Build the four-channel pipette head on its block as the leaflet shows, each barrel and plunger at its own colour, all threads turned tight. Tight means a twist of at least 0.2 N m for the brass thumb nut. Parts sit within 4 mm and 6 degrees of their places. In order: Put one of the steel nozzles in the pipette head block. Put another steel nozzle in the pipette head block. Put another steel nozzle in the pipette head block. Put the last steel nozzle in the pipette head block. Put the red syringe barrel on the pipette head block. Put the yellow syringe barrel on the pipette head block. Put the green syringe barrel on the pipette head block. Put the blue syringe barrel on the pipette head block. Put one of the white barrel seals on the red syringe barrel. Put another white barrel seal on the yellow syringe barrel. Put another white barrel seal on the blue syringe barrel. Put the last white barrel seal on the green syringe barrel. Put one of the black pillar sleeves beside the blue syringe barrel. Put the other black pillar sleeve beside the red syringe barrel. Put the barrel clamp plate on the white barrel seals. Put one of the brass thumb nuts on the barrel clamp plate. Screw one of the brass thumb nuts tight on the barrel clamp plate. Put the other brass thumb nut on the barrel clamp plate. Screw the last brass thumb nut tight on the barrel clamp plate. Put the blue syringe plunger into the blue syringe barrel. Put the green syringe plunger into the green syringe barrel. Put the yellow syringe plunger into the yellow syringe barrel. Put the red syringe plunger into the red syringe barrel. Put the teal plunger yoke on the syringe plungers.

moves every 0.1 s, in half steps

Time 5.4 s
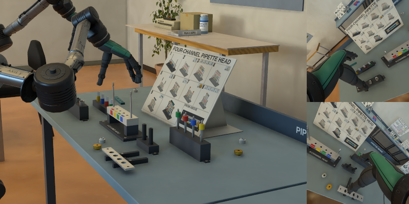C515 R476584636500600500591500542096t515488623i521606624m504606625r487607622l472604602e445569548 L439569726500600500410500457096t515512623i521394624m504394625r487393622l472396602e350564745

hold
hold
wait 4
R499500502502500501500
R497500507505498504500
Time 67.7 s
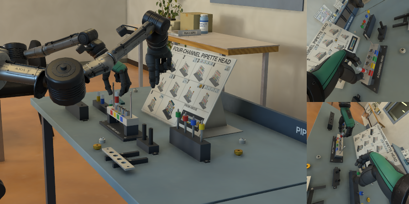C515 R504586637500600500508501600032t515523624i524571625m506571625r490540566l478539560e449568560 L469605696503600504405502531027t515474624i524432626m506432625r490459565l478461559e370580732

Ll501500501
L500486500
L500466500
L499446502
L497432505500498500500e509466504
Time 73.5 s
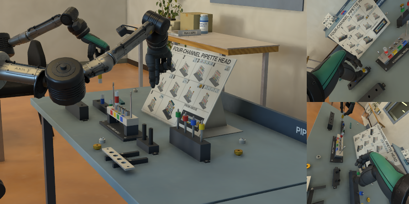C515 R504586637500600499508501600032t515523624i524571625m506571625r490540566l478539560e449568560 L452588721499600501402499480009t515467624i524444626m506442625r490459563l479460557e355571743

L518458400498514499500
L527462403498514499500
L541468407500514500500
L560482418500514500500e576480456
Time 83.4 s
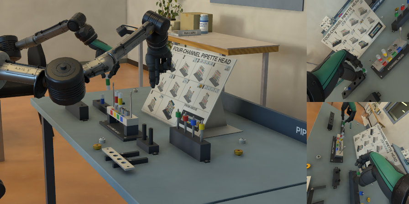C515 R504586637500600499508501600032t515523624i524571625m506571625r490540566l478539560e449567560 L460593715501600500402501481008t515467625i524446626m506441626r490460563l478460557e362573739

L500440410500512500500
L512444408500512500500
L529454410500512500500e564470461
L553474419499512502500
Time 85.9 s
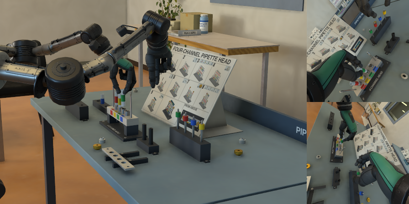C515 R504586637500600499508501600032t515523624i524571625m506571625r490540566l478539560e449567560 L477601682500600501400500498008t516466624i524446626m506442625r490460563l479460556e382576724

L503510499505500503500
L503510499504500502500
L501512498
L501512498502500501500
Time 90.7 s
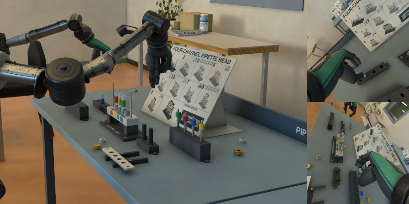C515 R504586637500600500508500600032t515523624i524571625m506571625r490540566l478539560e449568560 L451597754500600500409500460028t515475624i523432626m506431625r490460566l478460559e347572745

L484566550500492500500
L491578524500496500500
L497578507
L500570500e490514498
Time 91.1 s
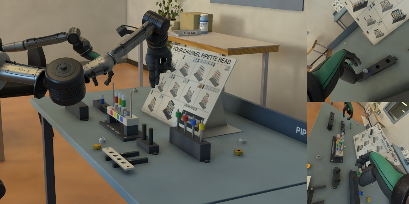C515 R504586637500600500508501600032t515523624i524571625m506571625r490540566l478539560e449568560 L449612761500600500410500456028t515475624i523432626m506431625r490460566l478460559e343576745

L501558498
L500542500
L499532497
L498516499
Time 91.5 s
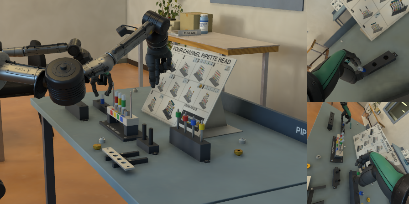C515 R504586637500600500508501600032t515523624i524571625m506571625r490540566l478539560e449568560 L449622761500600500410500456028t515475624i523432626m506431625r490460566l478460559e343578744

L500506500
hold
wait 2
Lt500495500i500506500m500505500
hold
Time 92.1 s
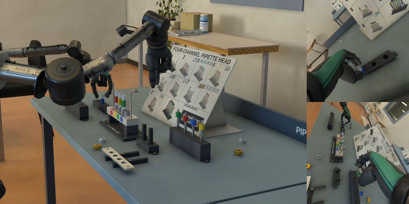C515 R504586637500600499508501600032t515523624i524571625m506571625r490540566l478539560e449568560 L449623761500600500410500456026t515474624i523433626m506432626r490460566l478460559e343578744

Lt500495500i500506500m500505500
Lt500496500i500506500m500505500
Lt500496500i500506500m500505500
Lt500496500i500507500m500506500
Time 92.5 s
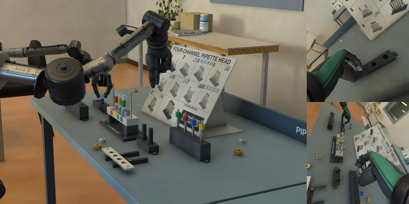C515 R504586637500600500508501600032t515523624i524571625m506571625r490540566l478539560e449568560 L449623761500600500410500456012t515468624i524442626m506440626r490460566l478460559e343578744

Lt500496500i500507500m500506500
Lt500499500m500501500
Lt500497499i500502499m500501499r500500499l501500499
Lr500500498
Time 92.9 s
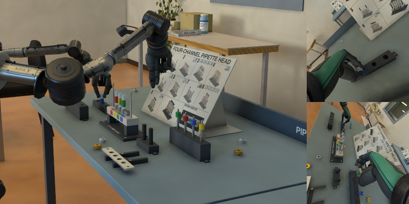C515 R504586637500600500508501600032t515523624i524571625m506571625r490540566l478539560e449568560 L449623761500600500410500456008t515467625i524446626m506442626r490460566l478461559e343578744

Ll501500498
Lr500500498
hold
hold
L498478499
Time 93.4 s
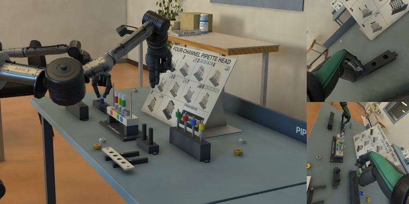C515 R504586637500600500508501600032t515523624i524571625m506571625r490540566l478539560e449568560 L449623761500600500410500456008t515467624i524445626m506442626r490460563l479461557e343578744

L501454498
L503434495
L508430484
L522436457500502500500
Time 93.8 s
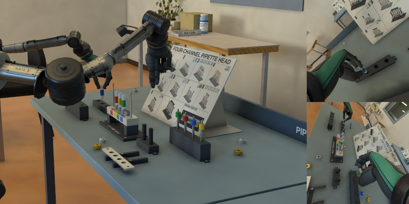C515 R504586637500600499508501600032t515523624i524571625m506571625r490540566l478539560e449568560 L449613760500600500410500456008t515467624i524445626m506442626r490460563l479461557e344575745

L537444434500504500500
L548450416500506500500
L548454410500506500500e560488484
L549456408502506501500t502497499l500500499
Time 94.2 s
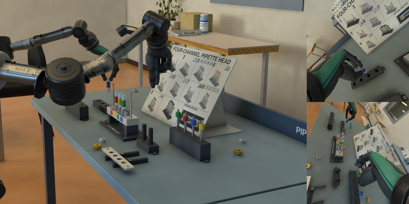C515 R504586637500600499508501600032t515523624i524571625m506571625r490540566l478539560e449568560 L459601743500600500409500459008t515467624i524445626m506442626r490460563l479461557e355574742

L548454410500506500500
L549456408500506500500
L548456410500506500500
L549456408500506500500
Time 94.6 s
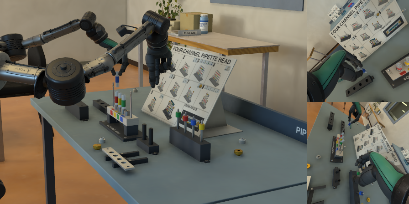C515 R504586637500600499508501600032t515523624i524571625m506571625r490540566l478539560e449568560 L468593727500600500407500463008t516466624i524445626m506442626r490460563l479460556e369571736

L549456408500506500500
L549456408500506500500e565468451
L545456408500506500500e561464449
L536460404e553470447
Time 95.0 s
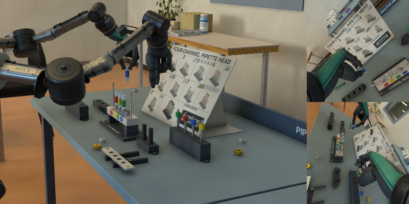C515 R504586637500600499508501600032t515523624i524571625m506571625r490540566l478539560e449568560 L480583706500600500406500467008t516466624i524445626m506442626r490460563l479460556e383565726

L521472397500506500500e545480450
L505482394501506498500
L488500397501506498500t499497499i499502499
L482522415
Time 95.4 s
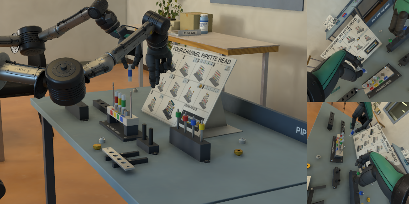C515 R504586637500600499508501600032t515523624i524571625m506571625r490540566l478539560e449568560 L482579684500600501404500471008t516466624i524445626m506442626r490460563l479460556e391563717

L483544437
L490558465497502501500
L496560485
L499558497
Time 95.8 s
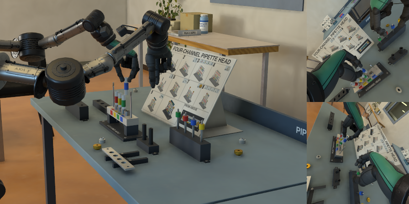C515 R504586637500600500508500600032t515523624i524571625m506571625r490540566l478539560e449568560 L480588675500600500404500472008t515466624i524445626m506442626r490460563l479460556e391569715

L498556499
L498546499e493516506
L500532500
L500516500
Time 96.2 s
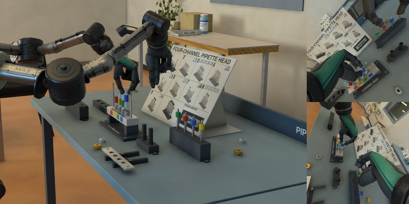C515 R504586637500600500508501600032t515523624i524571625m506571625r490540566l478539560e449568560 L480600675500600500404500472008t515466624i524445626m506442626r490460563l479460556e389573716

hold
Lt501497500m500502499
hold
hold
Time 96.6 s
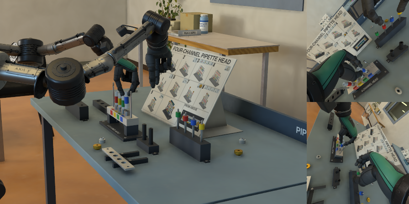C515 R504586637500600500508501600032t515523624i524571625m506571625r490540566l478539560e449568560 L480601675500600500404500472008t515467625i524445626m506442625r490460563l479460556e389573716

hold
hold
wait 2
L500502500501500503500
L502504501503500503500
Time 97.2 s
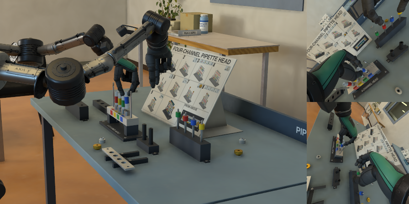C515 R504586637500600500508501600032t515523624i524571625m506571625r490540566l478539560e449568560 L480601675499600500404499472008t515467625i524445626m506442625r490460563l479460556e389573716

L503504499505500504500
L503504499505500504500
L503506499502500505500
L500508500
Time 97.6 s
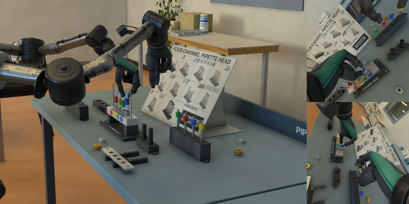C515 R504586637500600500508501600032t515523624i524571625m506571625r490540566l478539560e449568560 L481602675496600502404497472008t515467625i524445626m506442625r490460563l479460556e391572714

L500510500502500501500
L500512500
hold
hold
